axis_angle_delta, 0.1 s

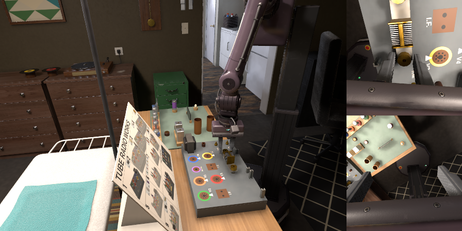R 436 88 574, 0 0 -100, 0 -100 0, 110. L 130 547 78, -1 0 -100, 95 31 -1, 30. Base. Camera 41 1250 595, 35 -81 -46, -93 -37 -5

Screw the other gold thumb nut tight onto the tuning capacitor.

right position: 0.0 0.0 0.0
left position: 0.0 0.0 0.0; rotation: 0.00 0.00 1.00 23.8
base: 0.0 0.0 0.0
